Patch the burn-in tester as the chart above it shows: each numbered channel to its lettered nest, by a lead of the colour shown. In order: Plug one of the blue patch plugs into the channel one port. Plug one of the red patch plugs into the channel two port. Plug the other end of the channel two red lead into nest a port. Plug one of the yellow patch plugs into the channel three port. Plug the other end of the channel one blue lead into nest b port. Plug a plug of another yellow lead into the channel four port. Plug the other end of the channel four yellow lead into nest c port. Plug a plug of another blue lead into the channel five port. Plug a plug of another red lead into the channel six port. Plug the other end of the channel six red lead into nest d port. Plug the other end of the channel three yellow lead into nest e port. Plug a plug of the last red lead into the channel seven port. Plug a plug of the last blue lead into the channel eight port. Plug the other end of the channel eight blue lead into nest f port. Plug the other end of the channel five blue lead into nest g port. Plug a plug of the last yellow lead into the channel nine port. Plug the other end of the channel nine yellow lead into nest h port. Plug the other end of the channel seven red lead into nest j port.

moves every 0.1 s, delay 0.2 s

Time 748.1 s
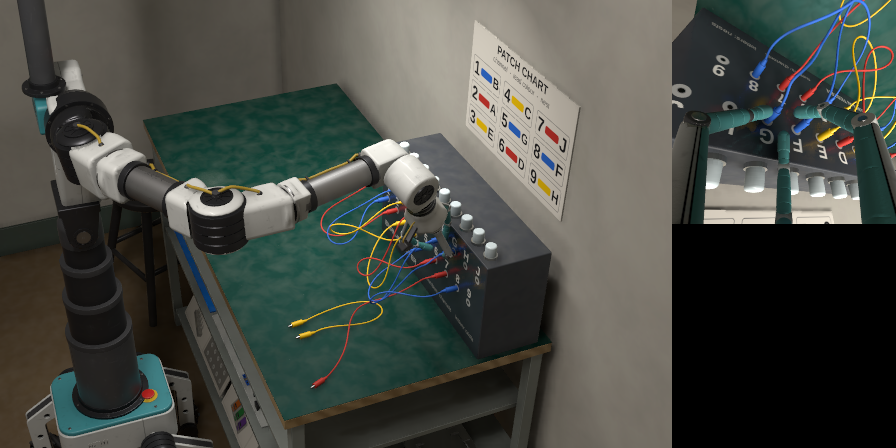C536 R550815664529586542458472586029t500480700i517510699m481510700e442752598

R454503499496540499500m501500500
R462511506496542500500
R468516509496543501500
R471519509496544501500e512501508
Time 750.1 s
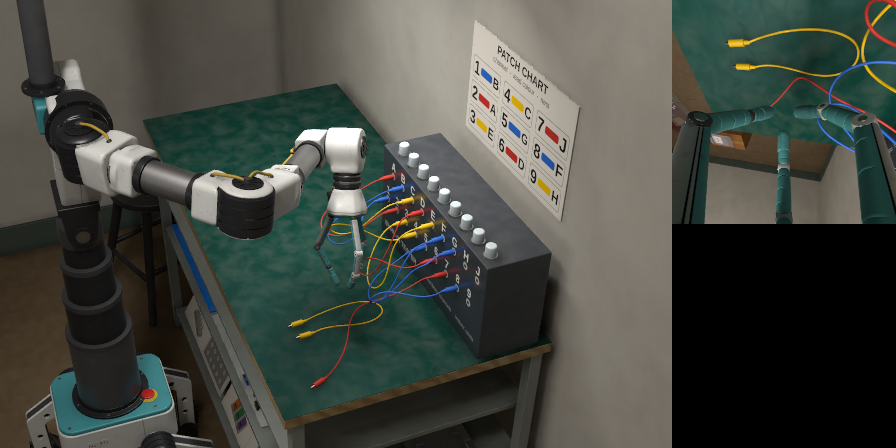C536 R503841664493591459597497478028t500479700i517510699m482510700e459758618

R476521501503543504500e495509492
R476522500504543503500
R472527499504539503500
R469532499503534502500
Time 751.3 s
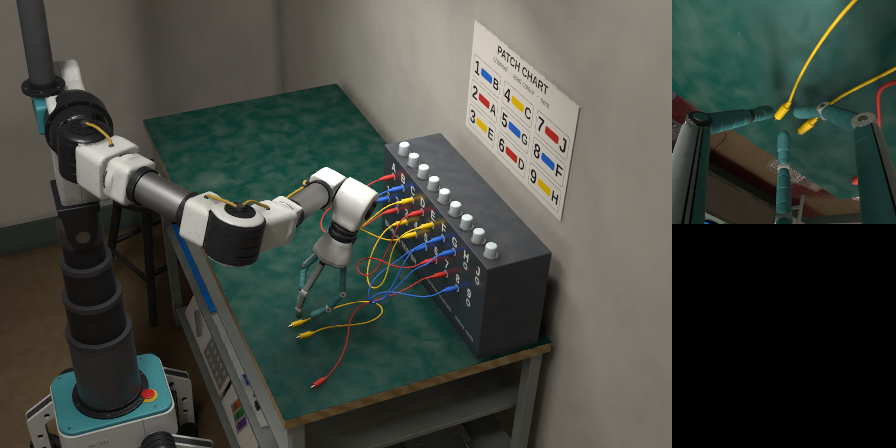C536 R482862665462591486548507412028t500479700i517510699m482510700e453766610

R493515496500503500500
R493520496
R495519498
R498514500
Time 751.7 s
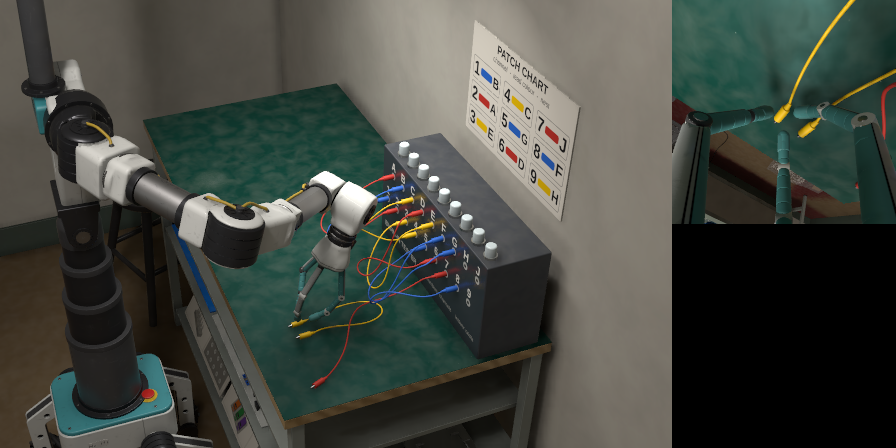C536 R481866665461591487546507411028t500479700i517510699m482510700e452767609

R499509501
R497507500i504501503
R497505500i508502504
Ri511504505
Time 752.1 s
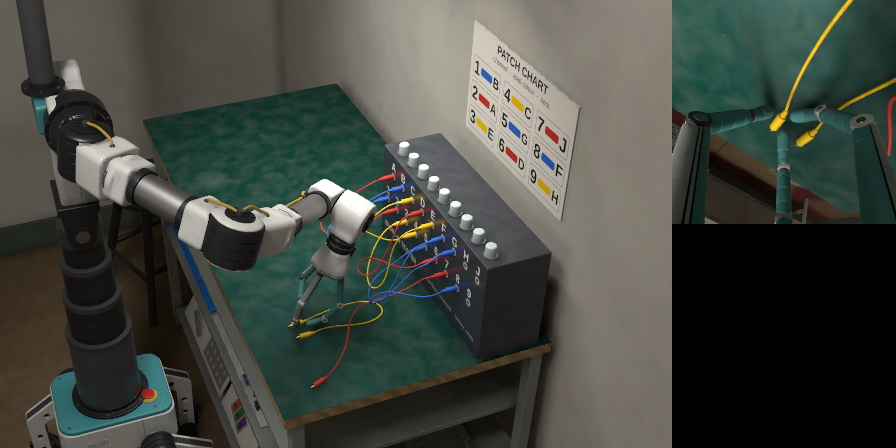C536 R481869665462591487545507411023t500479700i510508696m482510700e452769609

Ri514505506
Ri516506506
Ri518507507
Rt500503500i510503506m503499500
R497505500t500506500i504500504m505498500
R496507499i503500504m505497500
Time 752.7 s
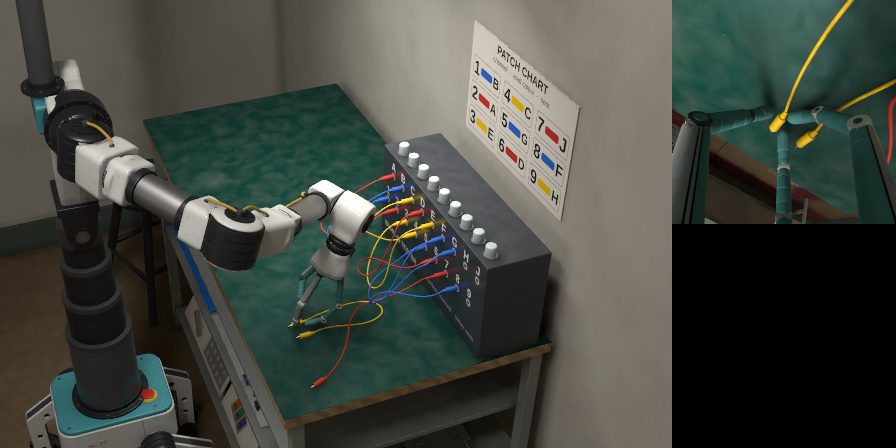C536 R481869665462591487546507411021t500480700i508507696m483510700e452769609

R495511499t500506500i502499503m504497500
R496514499t500505500i502499503m504497500
R496514498t500501500i506501503m505497500e502503503
Rm501500500
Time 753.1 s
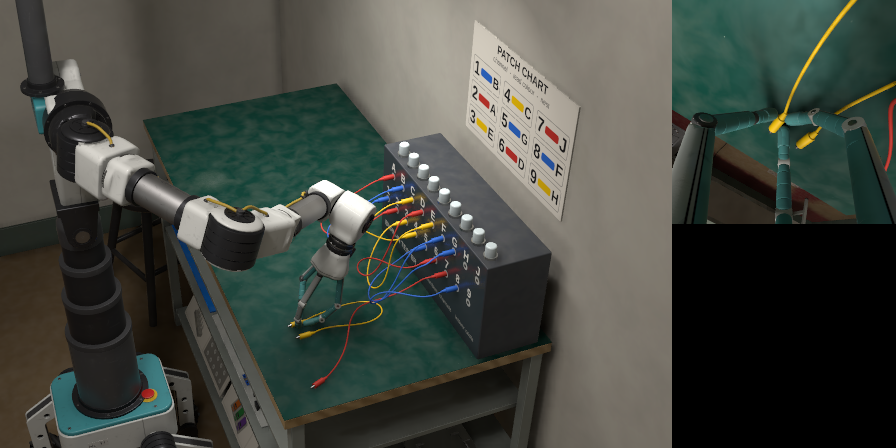C536 R481869665461591488546508411010t500486699i504505697m488507700e452769610

Rt500507498i497495499m509495496
Rt500514496i489490495m518489491
Rt500520493i482486491m525485487
hold
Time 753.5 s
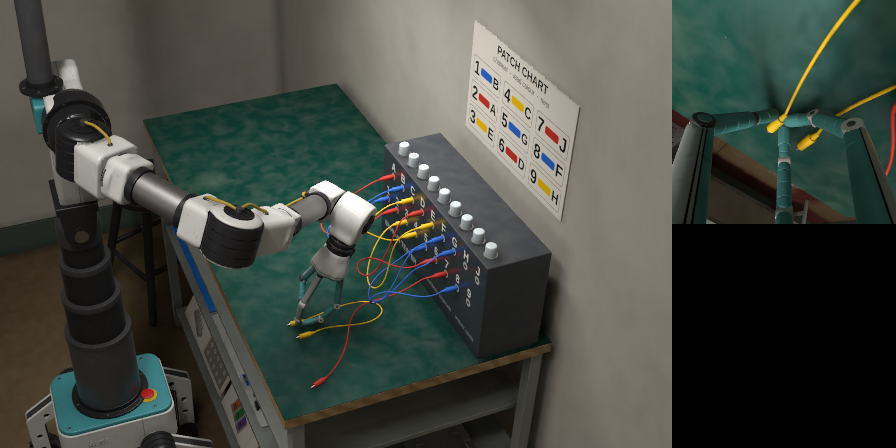C536 R481870665461591488546508411006t500487697i502505696m492505698e453768610

Rm522486489
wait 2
R498502497498499500500
R499490497498497500500
R500472497499488500500
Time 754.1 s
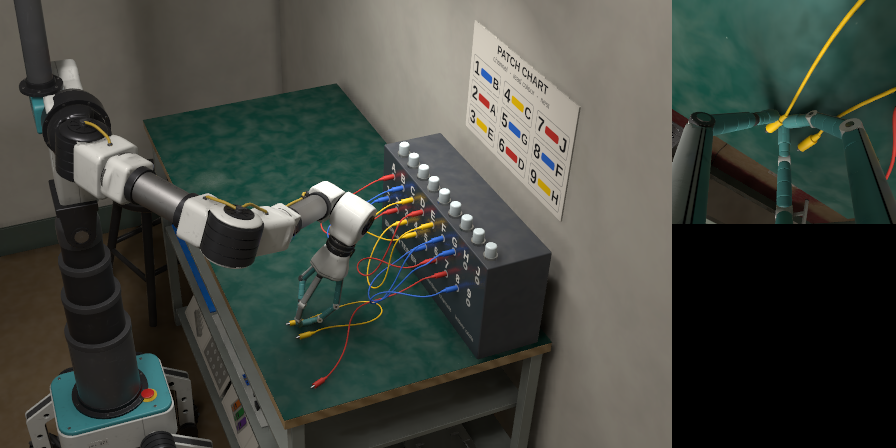C536 R481870665461591489546509412004t500487697i501504696m493505698e453769610

R503455498500479499500
R509452498501469500500t500513497i491491496m515491494
R515461496501462500500e507486508
R521475493501458501500t500513496e508489510
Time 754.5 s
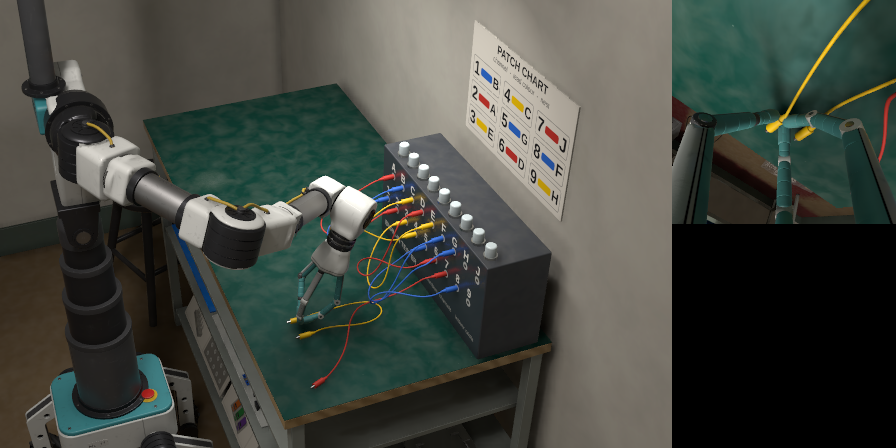C536 R483860663464591482561508421005t500487698i501504696m493505698e453765609

R524483491501456502500i489490495m514490493
R525487489501456502500
R525488489501456502500
R525489489501456502500
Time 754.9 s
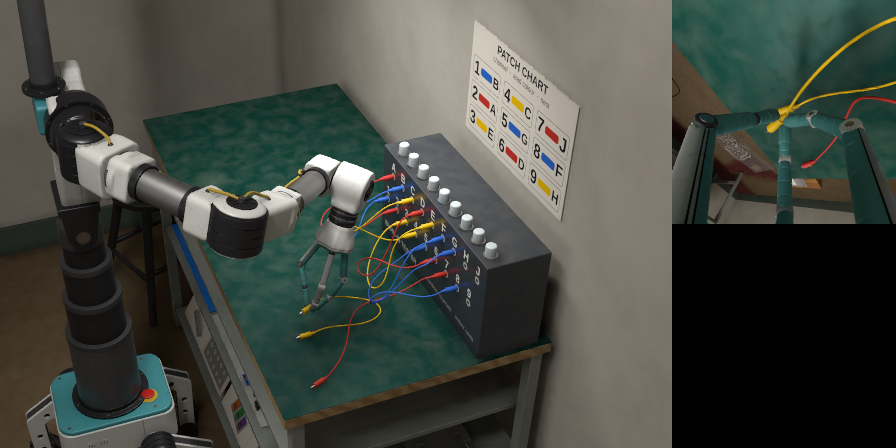C536 R489854660473591470587510452005t500487699i502505697m493505699e455762612

R525490489500456502500
R525490488500456502500
R525490488500456502500e495495493
R525489487499456502500e493493490
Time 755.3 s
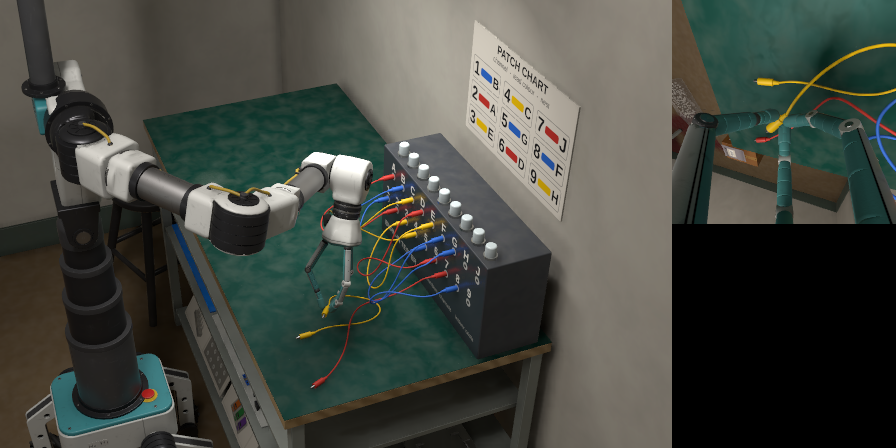C536 R499851656487591461599513498005t500487699i502505697m493505699e455762612

R525489487499455502500
R525489486499455502500
R525490486499455502500
R525489486498456502500
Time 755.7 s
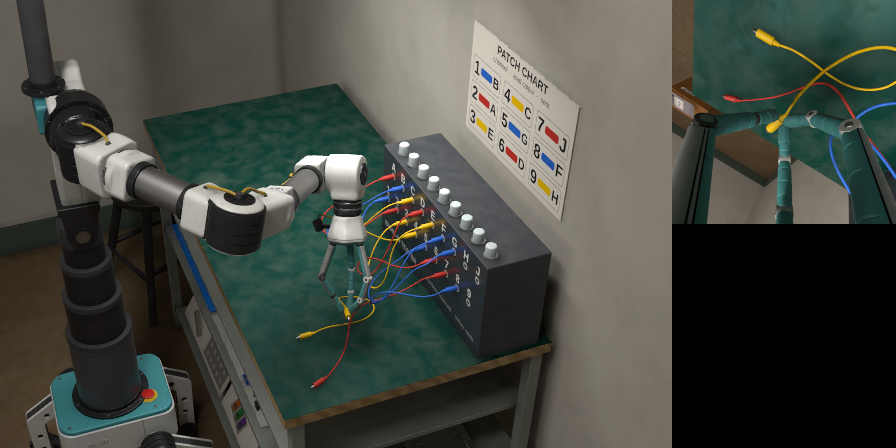C536 R508848652505591459589515544005t500487699i502505697m493505699e452760608

R525489486498456502500
R525489486498456502500
R525489485498456501500
R525489484498456501500e476497476
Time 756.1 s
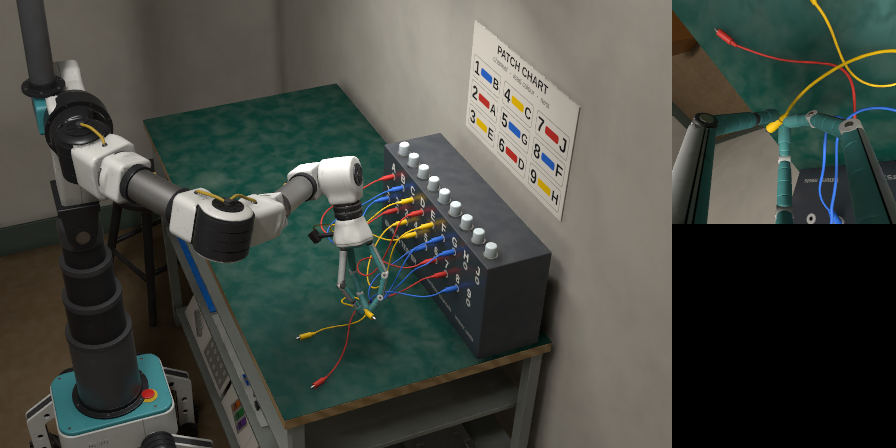C536 R518845648521591464558518580005t500487699i502505697m493505699e446759602

R526489484497455500500e476496477
R527489484497455500500
R527490485497455500500
R533492488497456500500
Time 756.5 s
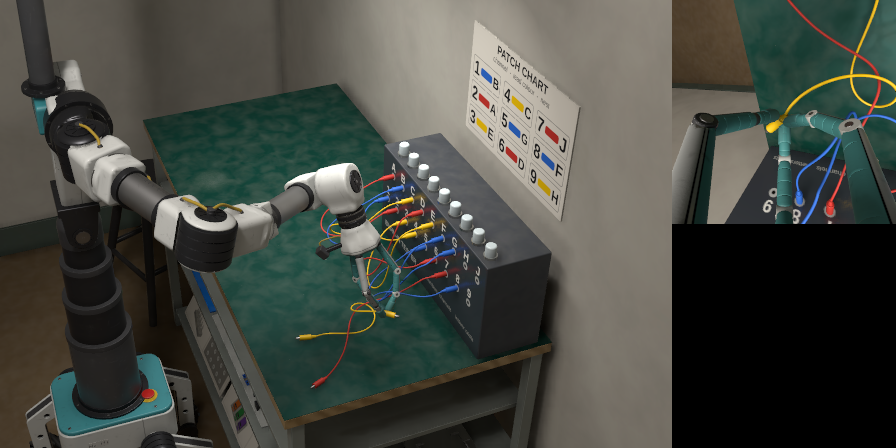C536 R527842643535591475514521597005t500487699i502505697m493505699e439758594

R541495494498457499500
R551501504498463499500
R557505513498470499500t500514495i489491495
R552505517499480499500
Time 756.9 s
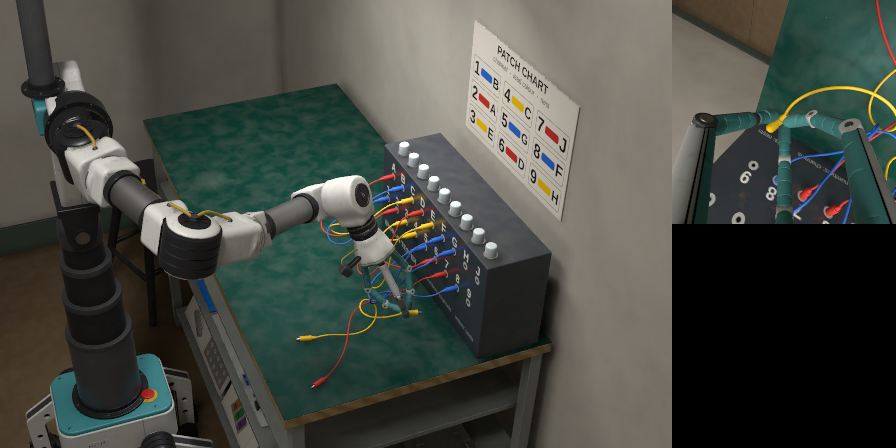C536 R539840641542590492468523592005t500487699i502505697m493505699e437758592

R541503516t500516494i487490493m516489492e529499528
R525500511t500518493i485488492m519487491e520498520
Rt500514495i490491494m514490493
hold
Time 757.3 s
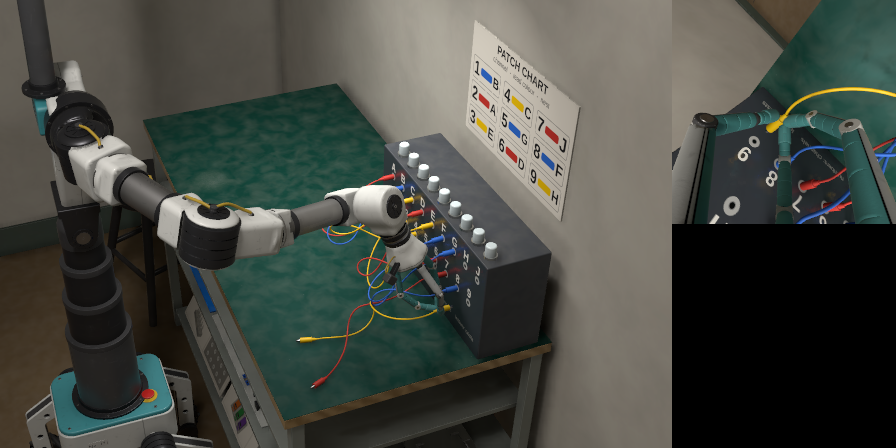C536 R555843646543590500449524583005t500488698i501505697m493505699e446758601

hold
hold
hold
hold
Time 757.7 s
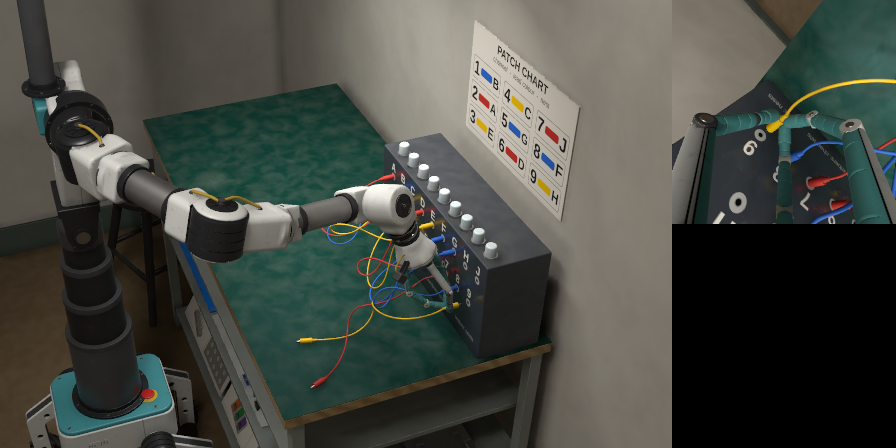C536 R557842647543590500449524582005t500488698i501505696m493506699e446757602

R499499501t500517494i486488493m518487491
R502498501t500518493i485488492m520487490
R504498502
R505497503i485487492
R506498504
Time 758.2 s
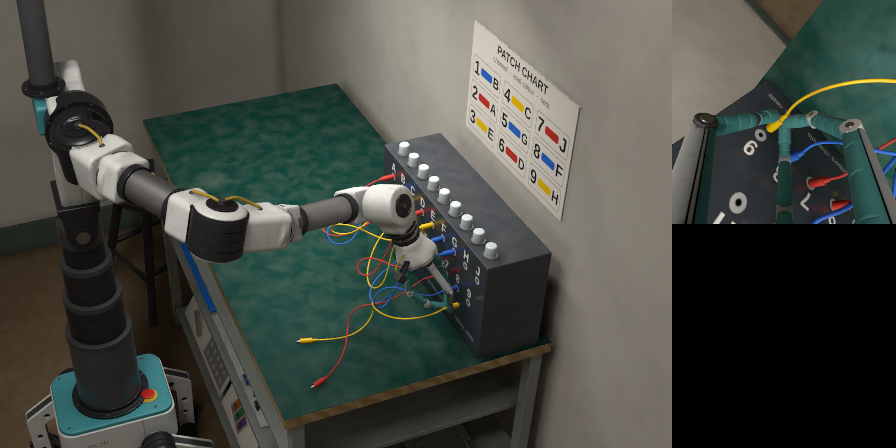C536 R558842647544590500449524583005t500488698i501505696m493506699e447757602

R506498504
R506498503
R505498502501500500500
R504497502504500501500
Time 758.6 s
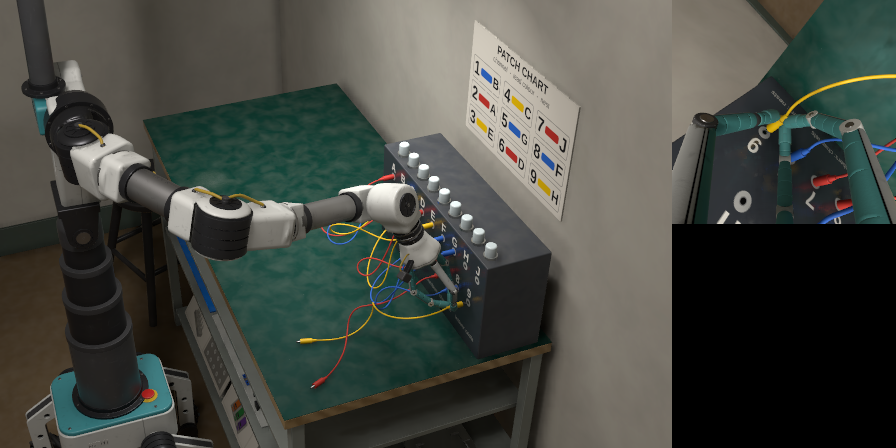C536 R560842648544590500449524582005t500488698i501505696m493506699e449757604

R504497501506500502500
R505497501508500503500t500519493i483486491m521485489
R505497501510500504500t500522491i479484488m524483487
R505497501511500504500t500524490i476482486m527481485
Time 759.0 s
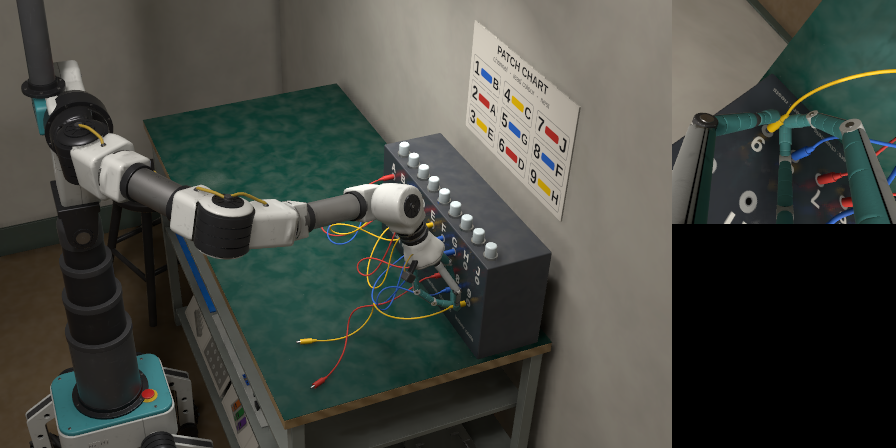C536 R561842648542591504449520583005t500488698i502505697m493506699e449757605

R505497501511500504500t500525489i474481484m528480483
R505497501511500503500i475482486
R505497502510500503500m527480484
R505497501510500503500
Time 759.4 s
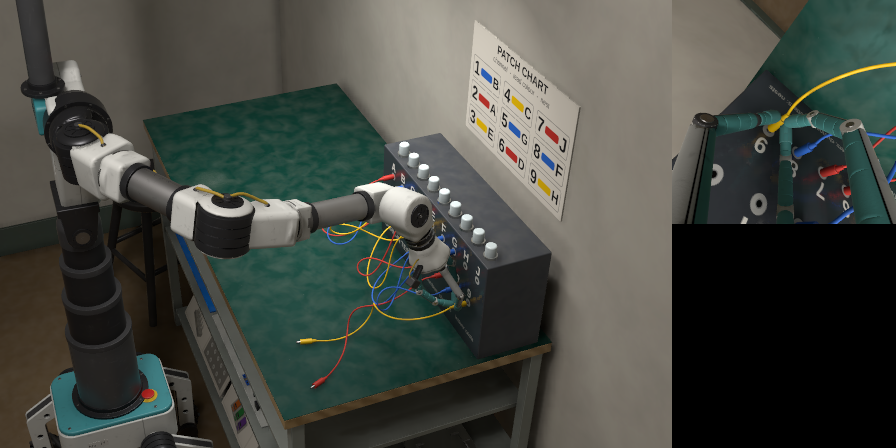C536 R562842648537592514448508585004t500489697i502506697m494506698e450758605

R505496502511500503500
R506496502511500503500
R506497502511500503500
R506497502511499503500
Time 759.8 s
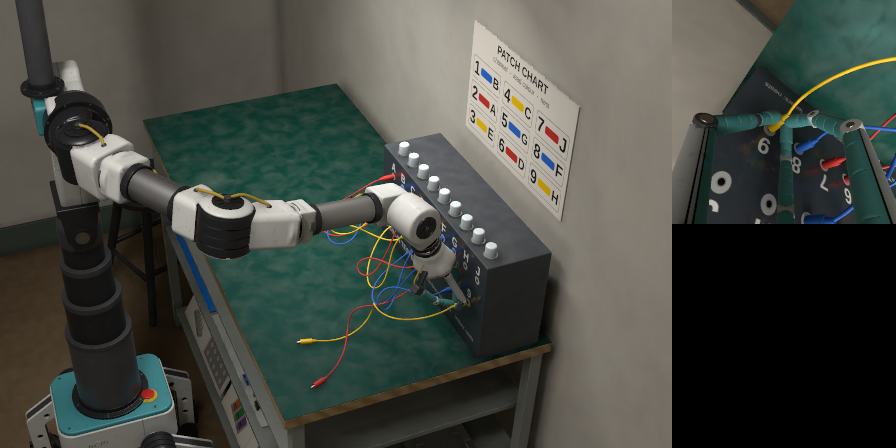C536 R562842648534591524448497586004t500490697i502506697m495507698e450759606

R506497502510499503500t500522491i473481484
R507497503510500503500
R507497503510500503500e512503516
R507498504510500502500
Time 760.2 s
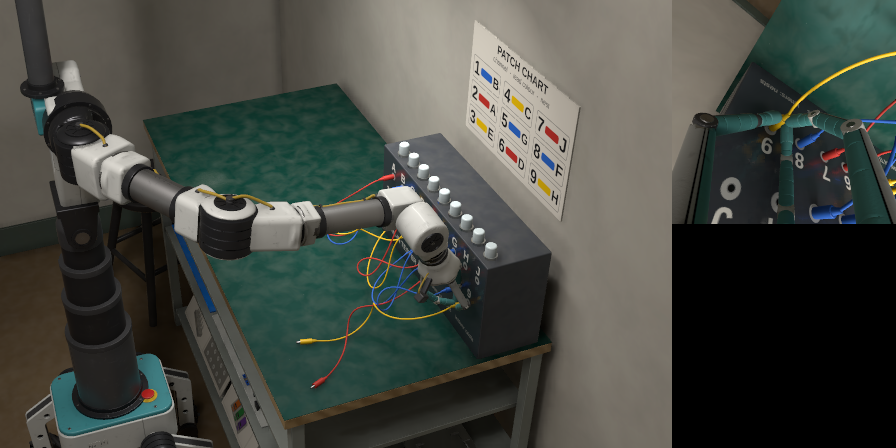C536 R563842648529589534448485584004t500490696i503507697m495507698e452760608

R507497504509500502500
R507496505507500501500i473480484m527480483
R506496506505500500500
R499499501500500500500
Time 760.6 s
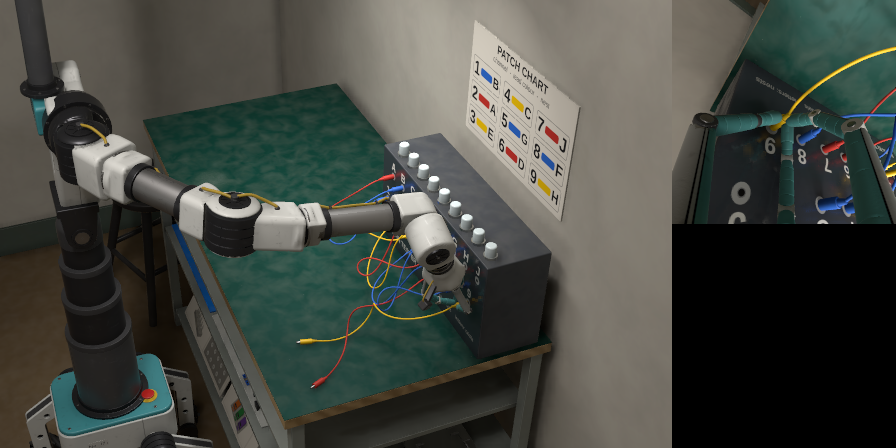C536 R563842647526587542449475582004t500490696i504507697m496507698e454761611

hold
hold
hold
hold
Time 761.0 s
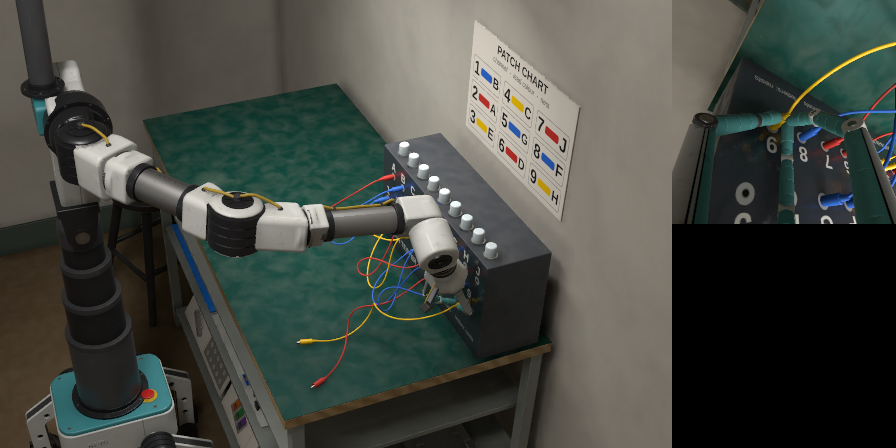C536 R563842648525587543449474582004t500490696i504506697m497507698e454761611

hold
Rt500521492i474481486m525481485
Rt500510497i487491494m512491494
R497498501t500499500i500500501m500501500
Ri501500500m499501500
Rt500499500i501500500m499500500
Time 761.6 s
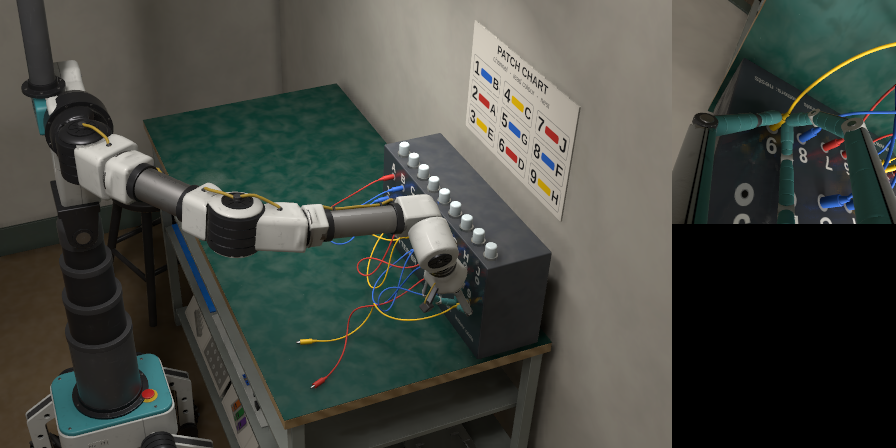C536 R563842647525587543449474582006t500489697i505507698m495507698e453760610

Rt500499499i502500499m499500499
Rt500498500i503501500m498501500
Rt500492501i510503500m491503500
Rt500491502i511503501m490503501
Rt500494502i508502502m492502501
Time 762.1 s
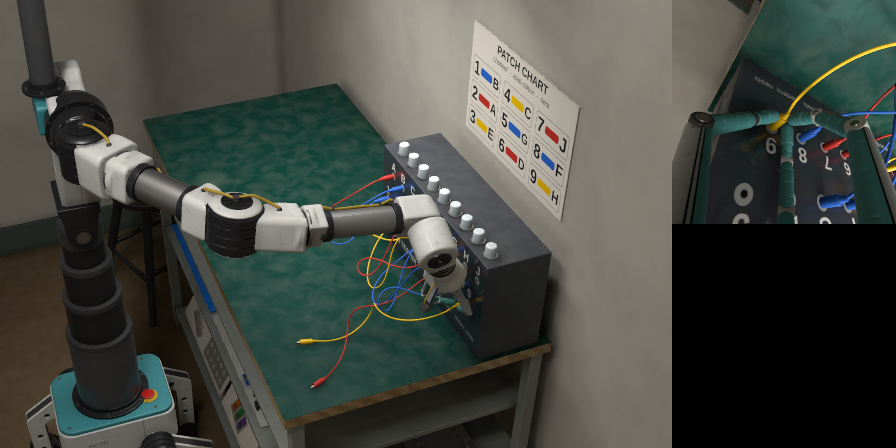C536 R563842647525587543449474582011t500486697i508508698m493509698e453760610

Rm496500501
R498499501500500499500t500501501
R497499501499500495500m497499500
R496500500497500489500
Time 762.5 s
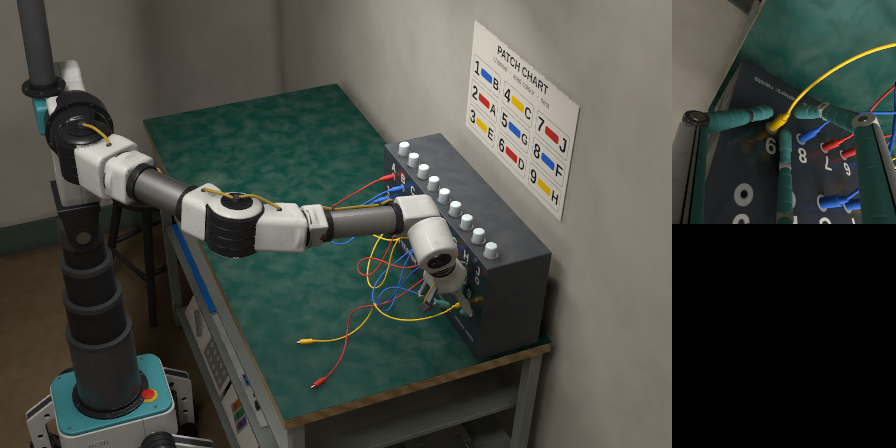C536 R563842647525587543449474582028t500478699i518511700m484511699e453760610

R493501499495499480500m497500500
R491502499494498473500
R489502500495498469500m500501500
R489503501495498468500m501500500
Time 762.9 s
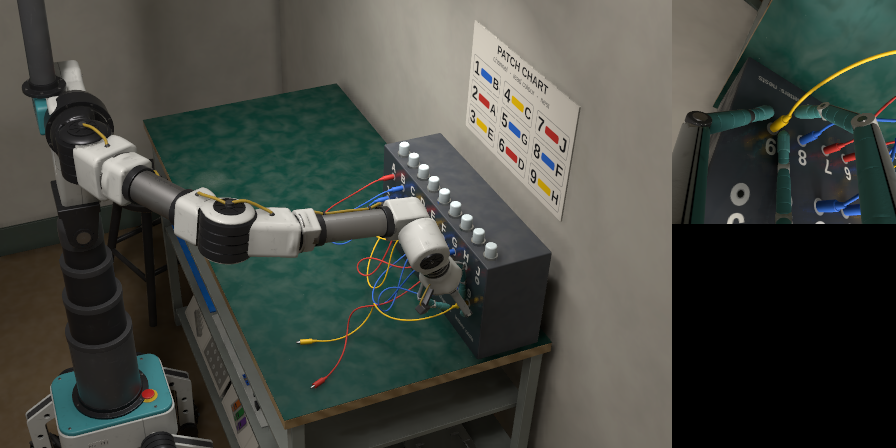C536 R563842647536584540446484583029t500479699i517511700m481510699e445761600

R489502503496498471500
R491501505498497477500
R492500505499497482500
R494500504499498486500i501500500
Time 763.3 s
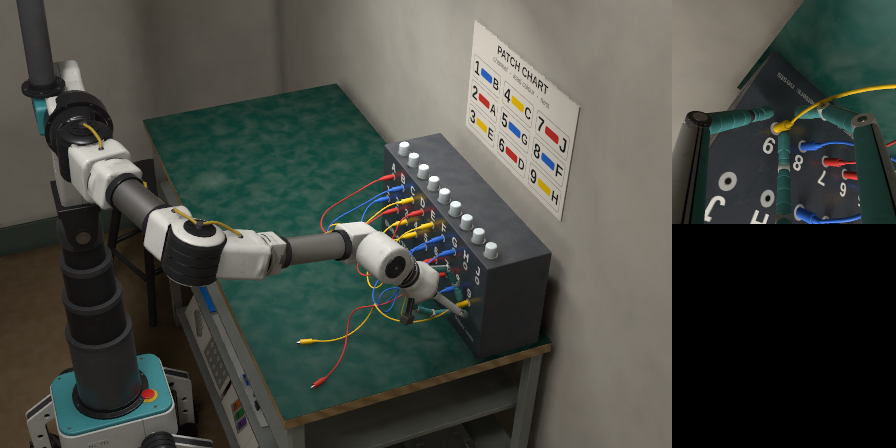C536 R563843645561571536444507582029t500479699i517511700m482510699e433764590

R495500502498499487500
R495500503498499488500
R495500503498498488500
R495501503499498488500
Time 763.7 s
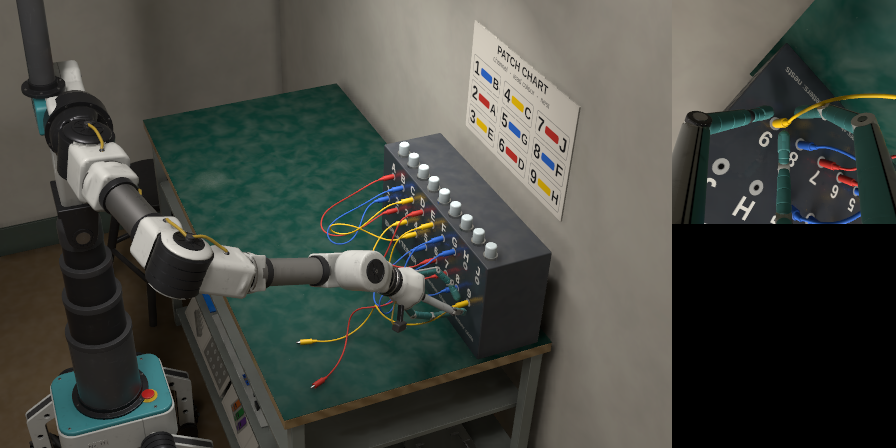C536 R562843646572560535445519581029t500479699i518511700m482510699e429767587

R496501502499498489500
R495502502499498489500
R497500502499498490500
R496501500498499490500
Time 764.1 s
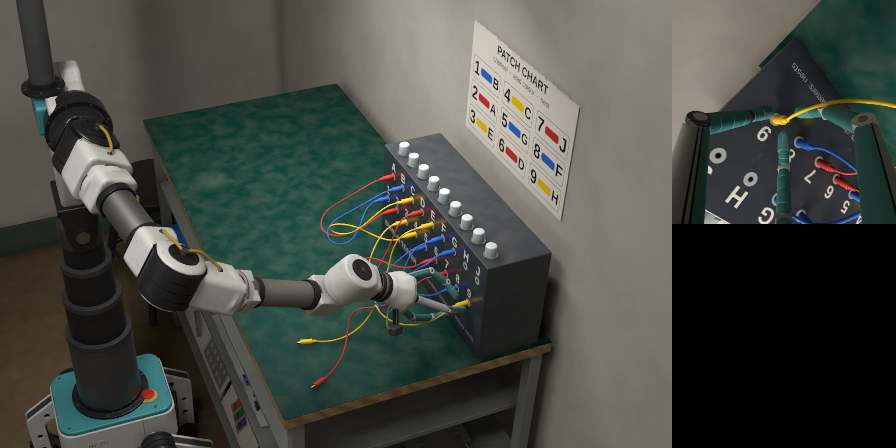C536 R562843647577552536446526580029t500479699i518511700m482510699e426774586

R497501500499499489500
R497501499498500489500
R497501498499500489500
R497500498499499488500
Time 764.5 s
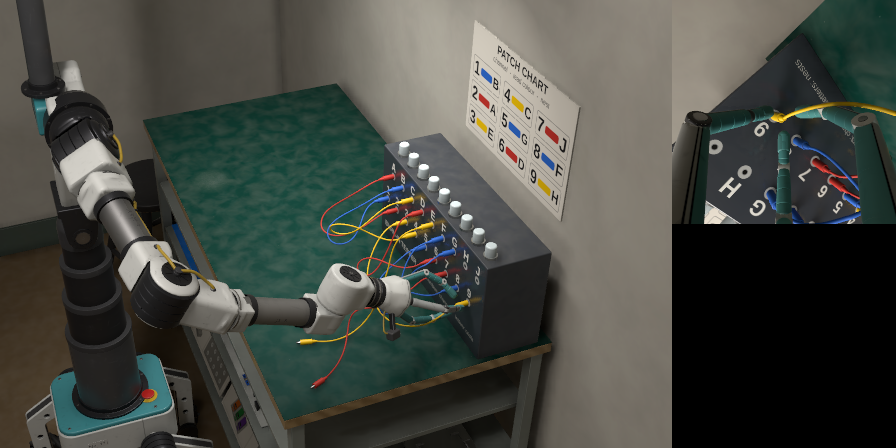C536 R561843648582543536448533578029t500479699i518511700m482510699e421785586

R497501500498499484500
R496503498497499479500
R495505495497500476500
R495505492497500477500
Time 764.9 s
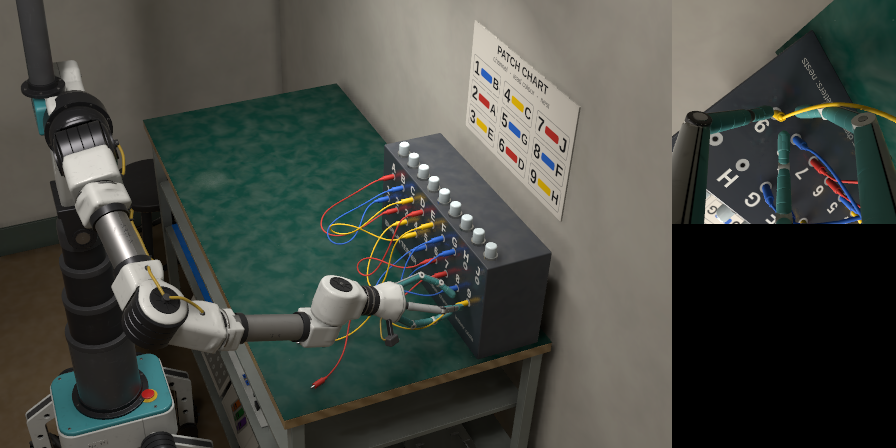C536 R561843648588531537452543577029t500479699i518511700m482510699e413804591

R495505493498500482500
hold
hold
hold
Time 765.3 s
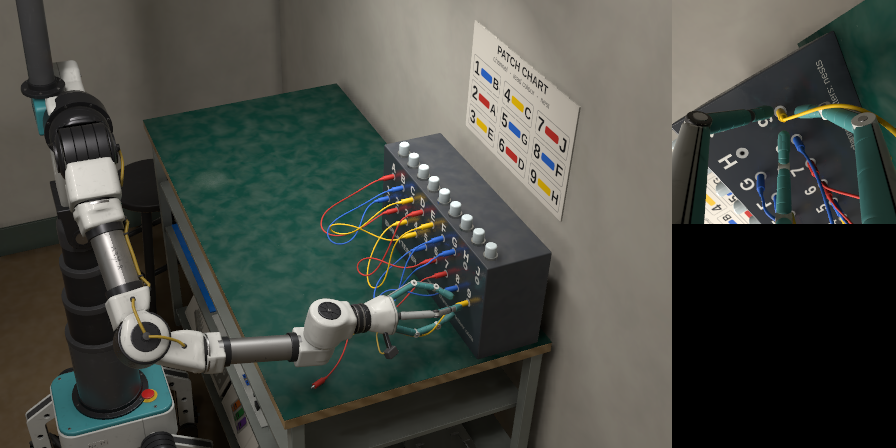C536 R560844646592514537461553575029t500479699i518511700m482510699e404829607

R499497501500501499500
hold
hold
hold
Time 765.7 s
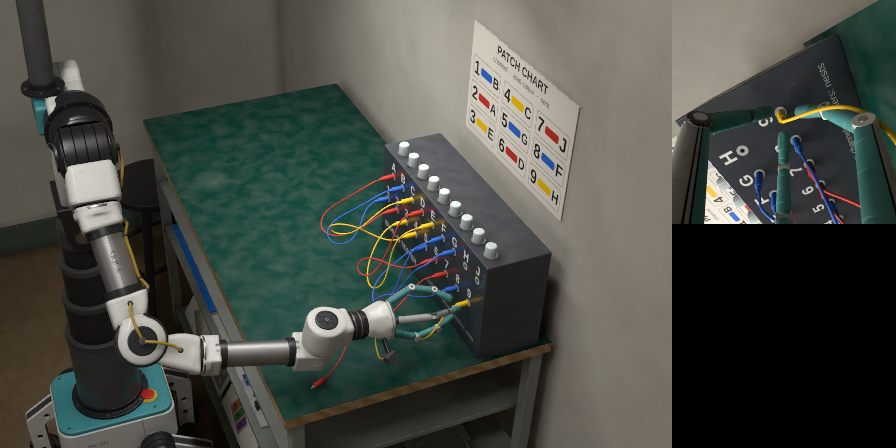C536 R560844646592512537463554576029t500479699i518511700m482510699e403831609

hold
Rt500505500i496497500m504498500
R500499500
Rt500505500i495497500m504498500
Rt500505500i495497500m504498500
